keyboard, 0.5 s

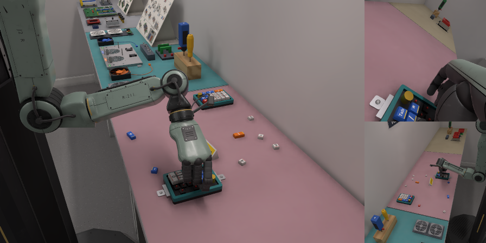R 41 570 592, 3 100 -8, 28 -9 -96, 32, tips 20 22 130, 21 93 135, 8 52 89, -13 48 80. Base. Camera 603, 0 54 84, 100 0 0

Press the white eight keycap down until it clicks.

> d11 r30 w19 i1 l1 x15 thumb 1 12 -7 index 2 -9 -5
